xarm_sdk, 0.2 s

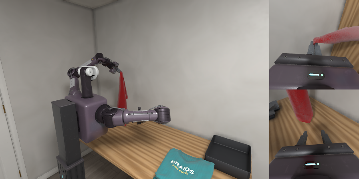R 510 -32 168, 42 75 -51, 86 -50 -3, 49. L 573 228 609, 85 -1 -52, -52 1 -85, 3. Base. Camera -413 -844 779, 73 64 -24, 66 -75 0
right.set_servo_cartesian([510.1, -32.4, 168.5, -176.9, -59.4, 57.1])
right.set_gripper_position(378)
left.set_servo_cartesian([573.3, 228.1, 608.8, -121.3, 0.2, -90.5])
left.set_gripper_position(21)
base.move(0.0, 0.0, 0.0)

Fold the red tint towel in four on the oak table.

right.set_servo_cartesian([512.7, -31.7, 169.5, -178.8, -63.2, 62.1])
left.set_servo_cartesian([580.0, 227.4, 642.0, -118.7, 0.2, -90.5])
left.set_gripper_position(0)
base.move(0.0, -0.1, 0.0)
